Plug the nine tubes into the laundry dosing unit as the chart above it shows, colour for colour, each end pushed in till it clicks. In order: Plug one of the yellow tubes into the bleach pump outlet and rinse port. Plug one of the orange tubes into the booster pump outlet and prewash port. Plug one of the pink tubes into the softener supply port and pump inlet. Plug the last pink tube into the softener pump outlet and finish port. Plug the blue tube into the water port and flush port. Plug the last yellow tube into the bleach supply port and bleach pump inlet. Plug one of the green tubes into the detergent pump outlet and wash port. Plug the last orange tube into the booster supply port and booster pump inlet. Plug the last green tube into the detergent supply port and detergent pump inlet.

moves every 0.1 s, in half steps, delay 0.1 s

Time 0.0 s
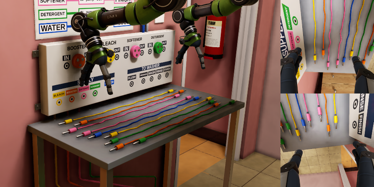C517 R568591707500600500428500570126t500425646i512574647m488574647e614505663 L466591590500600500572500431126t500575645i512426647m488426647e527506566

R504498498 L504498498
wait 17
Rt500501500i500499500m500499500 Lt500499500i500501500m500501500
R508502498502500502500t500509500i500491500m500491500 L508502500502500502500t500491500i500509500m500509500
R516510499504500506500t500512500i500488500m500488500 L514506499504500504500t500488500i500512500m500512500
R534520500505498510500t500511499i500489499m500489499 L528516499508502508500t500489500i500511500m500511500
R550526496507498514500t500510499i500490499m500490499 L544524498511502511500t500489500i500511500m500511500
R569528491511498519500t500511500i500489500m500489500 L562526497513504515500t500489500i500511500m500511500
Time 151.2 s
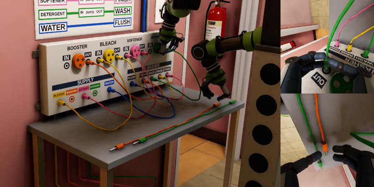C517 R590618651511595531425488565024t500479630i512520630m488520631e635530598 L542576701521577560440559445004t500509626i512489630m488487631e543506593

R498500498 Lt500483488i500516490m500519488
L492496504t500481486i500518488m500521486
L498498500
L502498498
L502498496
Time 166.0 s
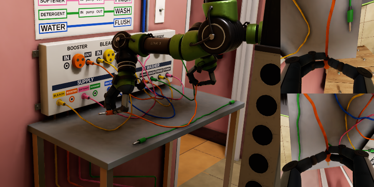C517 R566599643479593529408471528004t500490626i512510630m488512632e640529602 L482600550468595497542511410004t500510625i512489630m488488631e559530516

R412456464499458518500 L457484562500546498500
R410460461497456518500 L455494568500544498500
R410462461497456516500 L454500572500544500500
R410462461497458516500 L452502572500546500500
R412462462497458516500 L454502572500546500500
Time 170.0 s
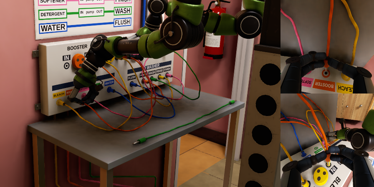C517 R493568613437571468456433439004t500490626i512510630m488512632e606531611 L452610592486595528431510429004t500509626i512490630m488487632e536531535

L485498515
L483498515
L483498515
L481496517
L483496519
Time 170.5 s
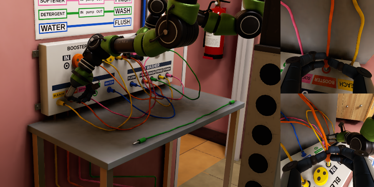C517 R493568613437571468456433439004t500490626i512510630m488512632e606531611 L449610596485595528431510429004t500509626i512490630m488487632e532531538

L479492525t500485490i500514491m500518489
L477492529t500483487i500516489m500520487
L474490533t500481485i500518488m500521486
L468488538
L468488538
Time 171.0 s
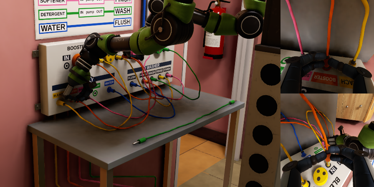C517 R493568612437571468456434439004t500490626i512510630m488512632e605531611 L445609599486595527431510428004t500510626i512490630m488488632e527529543

L472486535
L472486535
L479488527
R498504506498500500500 L485492517
L492494510
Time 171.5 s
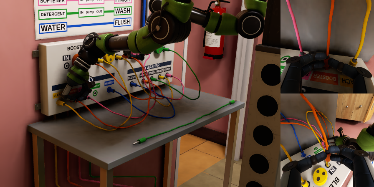C517 R494568612436570468456433439004t500490626i512510630m488512632e606531611 L445609599486595527431510428004t500510626i512490630m488487632e527529543

R498502506 L498496504
L500496504
hold
hold
hold
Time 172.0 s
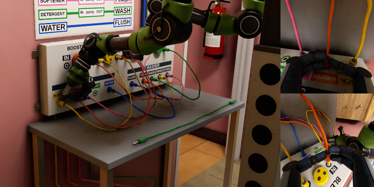C517 R493569613436570468456433440004t500490626i512510630m488512632e605531611 L445609599485595528431510429004t500510626i512490630m488487632e528529542

Lt500483487i500515490m500519487
Lt500493495i500506496m500509493
Lt500506502i500495500m500498498
L498496504t500510504i500491501m500493499
Lt500512504i500490501m500492499
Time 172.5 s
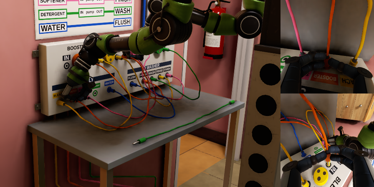C517 R493568613436570468456433440004t500490626i512510630m488512632e606531611 L445609599485595528431510429010t500514627i512488629m488486630e528529542

Li500490502m500494500
Lt500503500i500497500m500498500
hold
Lt500499500i500502500
Lt500499500
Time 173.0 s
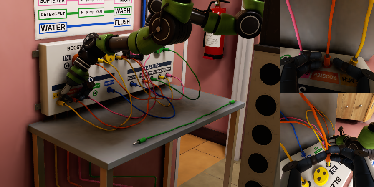C517 R493569613436570468456433440004t500490626i512510630m488512632e606531611 L445609600485595528431510429023t500521629i512480630m488481630e528529542

hold
L504496498
L504486494t500501500i500499500m500499500
L508474490500498500500
L515462483500494500500
L525456473500488500500
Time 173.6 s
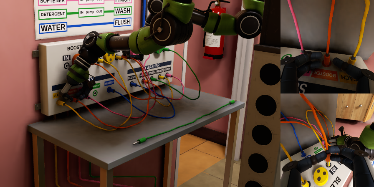C517 R493569613436570468456433440004t500490626i512510630m488512632e606531611 L445606598485595528431510428024t500521629i512480631m488480630e530530540

L540456462500480500500
L554464453500470500500
L565472445500462500500
L569478441500458500500
L571484441500456500500
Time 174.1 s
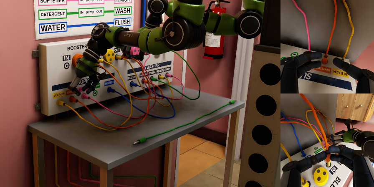C517 R493569613436570468456433440004t500490626i512510630m488512632e606531611 L456598589479595525447510416024t500521629i512480631m488480630e541532531

L575490442502454500500
L577498444502454500500
L579504446502454500500
R498500496 L579508448502456500500
R491500490 L581510448502456502500
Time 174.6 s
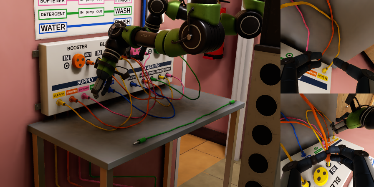C517 R493569613436570468456433440004t500490626i512510630m488512632e605531611 L472597576471594517480512403024t500521629i512480631m488480630e552531520

R473500477 L581512448502456502500
R454500460 L581512450504454500500
R435500445 L579512448504454500500
R421500432 L579512448506454500500
R412500426 L577514450504456500500
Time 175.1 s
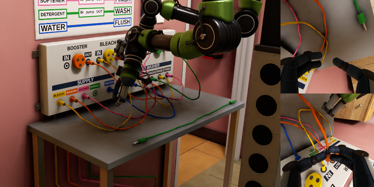C517 R484569605437570468456433440004t500490626i512510630m488512632e595529610 L490600564465593508515514402024t500521629i512480631m488480630e559529508

R410500421500498500500t500514491i500487492m500483489 L572518452504456498500
R410500421t500516489i500485490m500482488 L564526459504454498500
R412502426t500518487i500484489m500480486 L554536465502454498500
R417506440t500519486i500483488m500479485 L543546474500454496500
R426512458 L535554478500456496500
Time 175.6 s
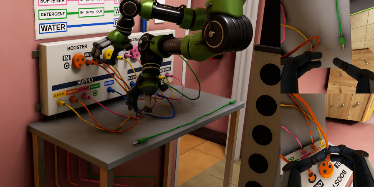C517 R463570588437570468457433439004t500490625i512510630m488513632e574521605 L504606554464593498548517414024t500521629i512480631m488480630e562527502

R441520481 L529554483498458496500
R456524504 L527550485498460496500
R471524515 L523540489498468496500
R483518515 L516528493496478496500
R494510510t500516489i500485491m500481488 L510516497496488498500
